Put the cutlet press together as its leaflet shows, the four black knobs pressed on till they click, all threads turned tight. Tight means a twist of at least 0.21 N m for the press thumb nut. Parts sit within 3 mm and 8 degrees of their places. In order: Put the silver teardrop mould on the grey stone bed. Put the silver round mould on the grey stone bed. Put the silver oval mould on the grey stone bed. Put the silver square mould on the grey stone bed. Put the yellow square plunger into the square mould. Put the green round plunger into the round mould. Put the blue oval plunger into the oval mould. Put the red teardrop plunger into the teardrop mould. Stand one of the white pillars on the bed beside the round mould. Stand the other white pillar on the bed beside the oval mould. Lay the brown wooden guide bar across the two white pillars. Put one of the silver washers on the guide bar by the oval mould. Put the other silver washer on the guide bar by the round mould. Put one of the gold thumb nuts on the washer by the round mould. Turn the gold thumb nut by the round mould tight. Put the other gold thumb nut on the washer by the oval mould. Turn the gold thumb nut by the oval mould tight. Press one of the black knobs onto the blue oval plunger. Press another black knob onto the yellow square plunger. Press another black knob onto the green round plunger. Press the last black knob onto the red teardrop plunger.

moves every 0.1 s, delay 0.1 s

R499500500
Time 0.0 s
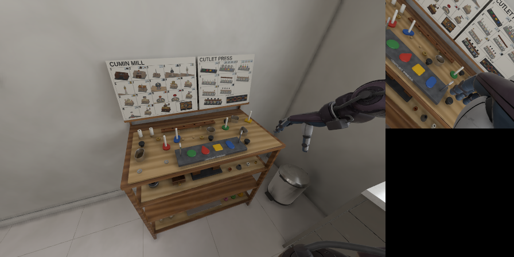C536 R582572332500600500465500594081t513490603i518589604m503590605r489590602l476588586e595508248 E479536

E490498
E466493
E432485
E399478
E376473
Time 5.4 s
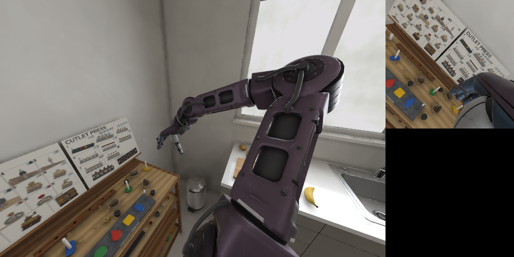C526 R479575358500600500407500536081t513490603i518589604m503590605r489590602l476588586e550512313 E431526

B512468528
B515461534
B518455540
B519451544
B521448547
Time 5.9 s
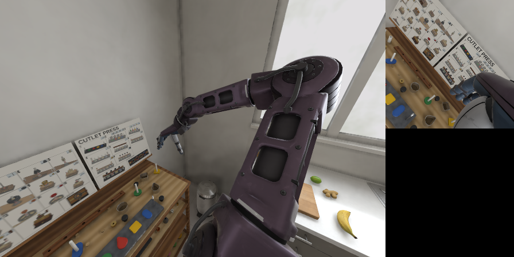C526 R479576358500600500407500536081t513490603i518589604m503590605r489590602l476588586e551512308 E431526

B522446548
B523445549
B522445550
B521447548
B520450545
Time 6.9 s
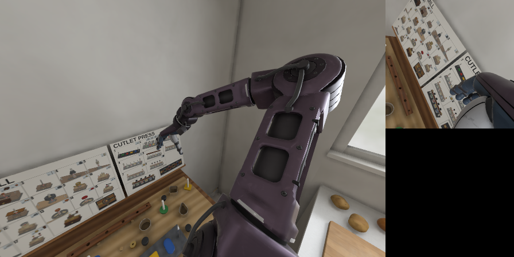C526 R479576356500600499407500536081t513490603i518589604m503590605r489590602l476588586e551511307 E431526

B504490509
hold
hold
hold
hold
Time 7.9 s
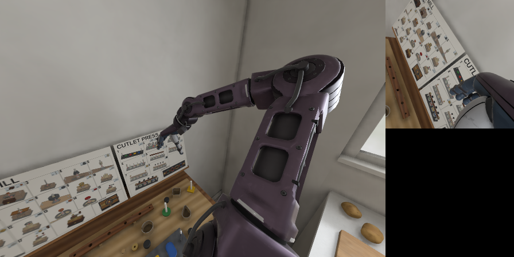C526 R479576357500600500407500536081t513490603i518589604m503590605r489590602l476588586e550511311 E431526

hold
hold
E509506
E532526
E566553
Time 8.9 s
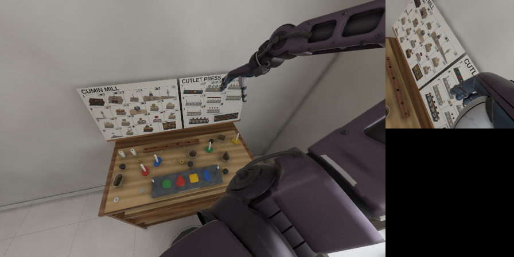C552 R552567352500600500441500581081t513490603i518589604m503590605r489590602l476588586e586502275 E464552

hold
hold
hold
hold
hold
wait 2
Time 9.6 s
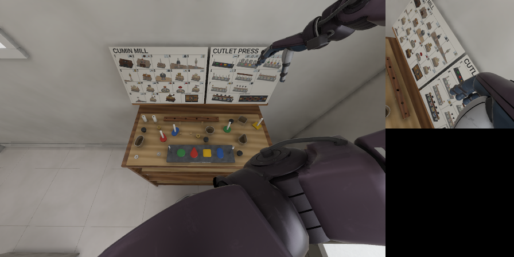C557 R564566347500600500450500587081t513490603i518589604m503590605r489590602l476588586e591501266 E470557

Rr500499500
Ri501500500m501500500r500483501l501493503
Ri502500500r501456489l503469505
Rm502500500r502446464l506449489
Rr502463455l505453465
Rr501486465l504475460
Rl501495474
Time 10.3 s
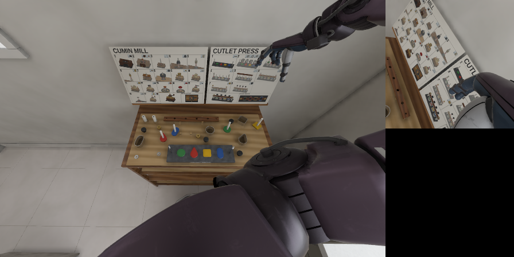C557 R564566347500600500450500587081t513490603i520589604m505590605r491535572l481537577e591501266 E470557

Rr500500496
R499501500t500504501i500496501m500495500r500500498l500501497
R500507500500498500500t500510503i500492503m500495501r500500498
R502516500500496500500t500504501i500496501m500496500r500500499
R504532500500493500500i500499500
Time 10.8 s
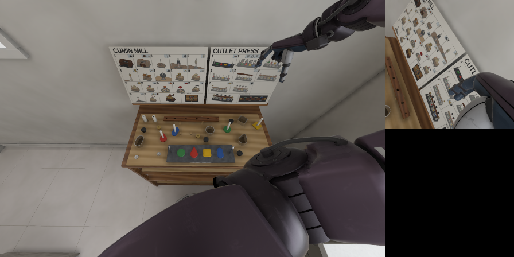C557 R565567347500600500449500586077t513495605i520584606m505585606r491534556l482533550e592503267 E470557

R506547499500492500500
R506557499500491500500
R506559500500491500500
R506559500500491499500e518539518
R506559499500492499500
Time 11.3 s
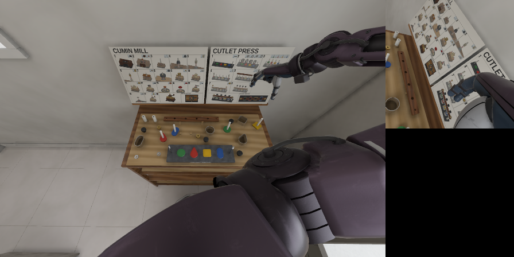C557 R568591347499600500437500578078t513494604i520584605m505585605r491534555l482533550e600518275 E470557

R506558499500492499500
R506559499500491499500
R506559499500491499500
R506559499500491500500
R506559499500492500500
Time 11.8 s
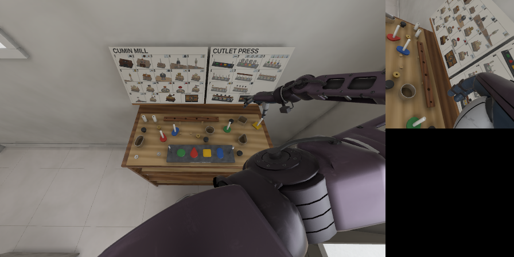C557 R571618346500600499427500569078t513494604i520584605m505585605r491534555l482533550e605534282 E470557

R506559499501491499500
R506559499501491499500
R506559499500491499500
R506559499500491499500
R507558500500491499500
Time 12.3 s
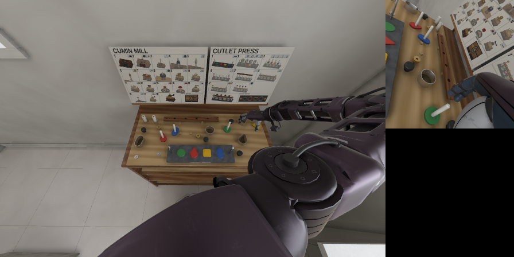C557 R575647346499600500418500558078t513494604i520584605m505585605r491534555l482533550e603553292 E470557

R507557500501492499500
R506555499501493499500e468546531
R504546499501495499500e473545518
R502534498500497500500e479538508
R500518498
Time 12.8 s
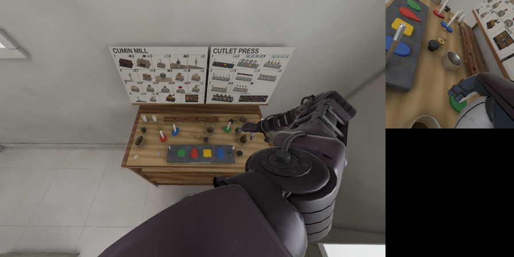C557 R578676346500600500411500546078t513494604i520584605m505585605r491534555l482533550e587575309 E470557

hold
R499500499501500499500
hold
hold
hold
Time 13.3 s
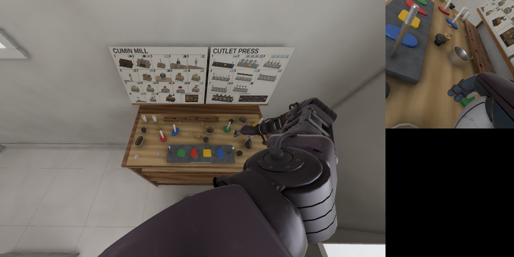C557 R578679346500600500411500545078t513494604i520584605m505585605r491534555l482533550e586577309 E470557

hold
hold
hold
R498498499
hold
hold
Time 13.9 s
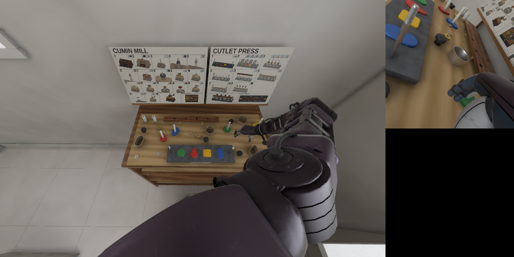C557 R578679346500600500411500545078t513494604i520584605m505585605r491534555l482533550e586577309 E470557

R499500499
hold
R501496497
R503488492
R511485483500502500500
R519487471500503500500
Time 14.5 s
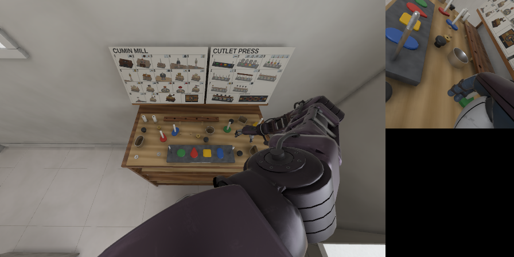C557 R579676344500600500411500545078t513494604i520584605m505585605r491534555l482533550e588575308 E470557

R526493462500503500500
R528499459500504500500
R525507464
R516513475499502500500
R508513487
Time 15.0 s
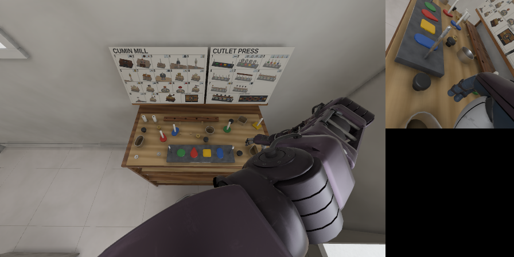C557 R592676327500600500414500551078t513494604i520584605m505585605r491534555l482533550e595571301 E470557

R502508495500501500500
hold
hold
hold
R499506499500501500500t500505500i500495500m500495500
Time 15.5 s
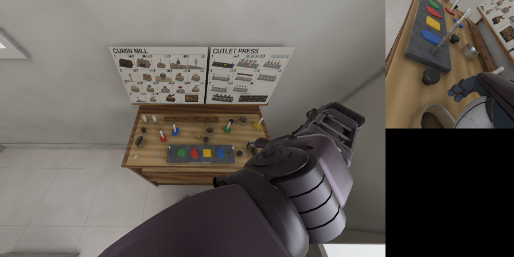C557 R593678325500600500414500551078t513494604i520584605m505585605r491534555l482533550e594573301 E470557

R499512499500502500500
R498517500499503500500t500505500m500495500
R498516500500503499500t500504500i500496500m500495500
R498511500t500505500i500495500m500495500
R499504499500501500500t500505500m500495500
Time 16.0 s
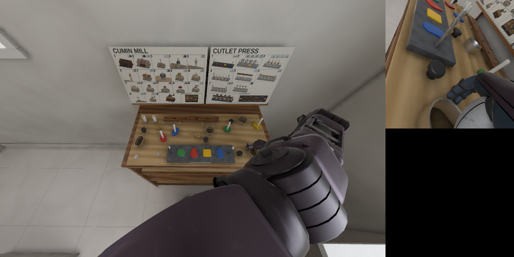C557 R593685325500600500416500555063t513501605i520577605m505577605r491534555l482533550e591581301 E470557

Rt500505500i500496500m500495500
Rt500505500i500495500m500495500
Rt500504500m500495500
Rt500504500i500495500m500495500
Rt500504500i500495500m500495500
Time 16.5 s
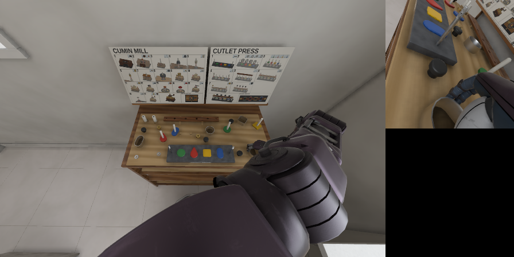C557 R593685325499600500416500555050t513507605i520569605m505570606r491534555l482533550e591581301 E470557

Rt500499500i500499500m500501500
Rt500507500i500498500m500497500r500500499
Rt501514499i500495500m500494499r500500498l501500498
Rt501520498i499492499m500491498
R498494500m500491498r500500497
R498484500t501519497i499490499m500489498l501500498
R498473500r500500498
R496466499r500500498l500500498
R493462499500499500500r500500498l500500498
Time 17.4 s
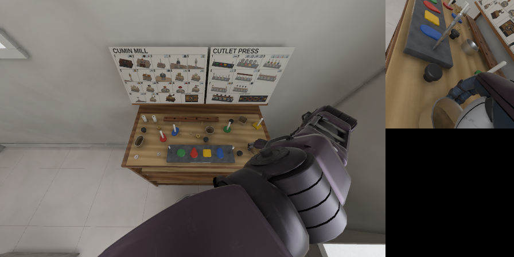C557 R593679325500600500417500555048t513509605i520569605m505569605r492534552l483533547e595571300 E470557

R489461499
R484462500500498500500m500490498r500500498l500500498
R478463500500498500500
R471466500500497500500
R464471499500496501500t500519497r500501499l500501499
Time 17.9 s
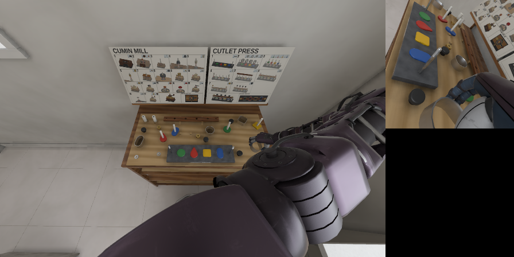C557 R587662325500600500415501553047t513509604i520569605m505569605r492533549l482533544e601555295 E470557

R458478498500495501500
R453484498500494501500
R449491498500494500500
R446497499500494500500r500501499l500501499
R450501498500494500500
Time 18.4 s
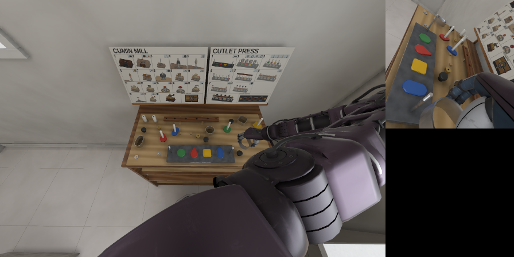C557 R564652324500600500411500545047t513509604i520569605m505569605r492534548l482534543e602549293 E470557

R460503498500496501500
R469504498500497501500
R472504499500497501500r499501499
R474504499500496500500
R477503499500497500500
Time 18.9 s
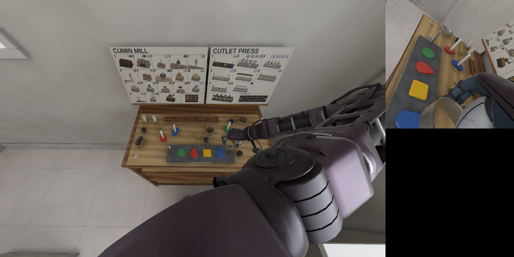C557 R547654324500600500408500539047t513509604i520569605m505569605r491536547l481535543e600555298 E470557

R480503499500498500500
R482503499500498500500
R482503499e496510505
R483503499499498500500e496511504
R482503499499498500500e496512502
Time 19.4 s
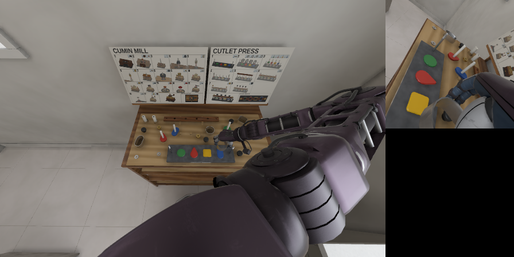C557 R538655324499600500407499536047t513509604i520569605m505569605r491536547l481535543e598560300 E470557

R475505498500497500500e497522499
R462509497500495499500e495542493
R450514497500494500500
R445517498500494500500
R447522500501494500500
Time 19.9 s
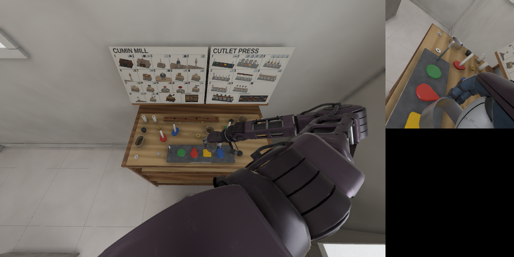C557 R524659323500600499404500530047t513509604i520569605m505569605r491536547l481535543e595575299 E470557

R453530499501495500500
R463533499501496500500
R477530499
R490522499
R497511499
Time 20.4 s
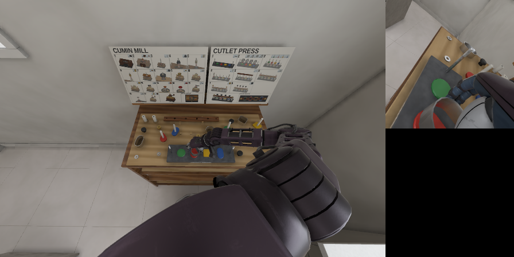C557 R504674323500600499402500522047t513509604i520569605m505569605r491536547l481535543e581599298 E470557

hold
hold
R499500499
Rt502519498
R499504499
R499508499501500501500
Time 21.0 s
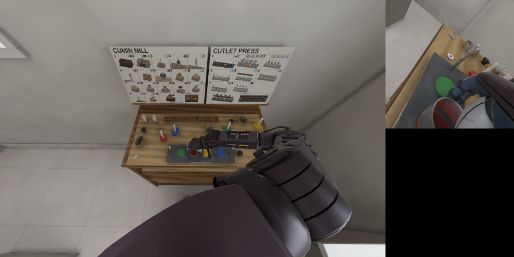C557 R503676323500600500402500522048t513509604i520569605m505569605r491536547l481535543e580600298 E470557

R499510499
R499509499
R499506499
hold
hold
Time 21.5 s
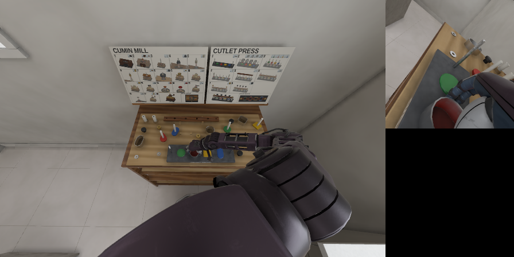C557 R503680322499600501402499522048t513509605i520569605m505569605r491536547l481535543e579602297 E470557

Rt501516498i499492499m500492498
Rt500506500i500497500m500497500
Rt500499500i500501500m500501500
Rt500497500i500503500m500503500
Rt500495500i500505500m500505500
Rt500485500i500516500m500515500r500500501l500500501
Rt500484499i500516500m500517500r500498505l501498504
Rt500489499m500512500r500499504l500499503
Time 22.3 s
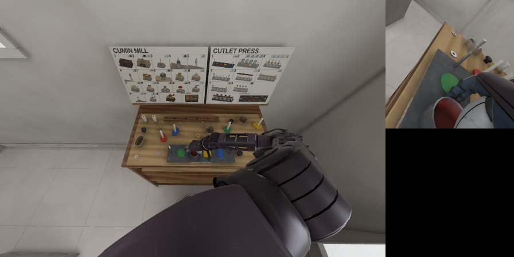C557 R503680322499600501402499522070t513498605i520581606m505580606r491536547l481535543e579602297 E470557

Rm500505499r501498504l501498505
Rr501498503
Rl501499503
Rr500500502
R499499500l500500501
R499491501l500500501
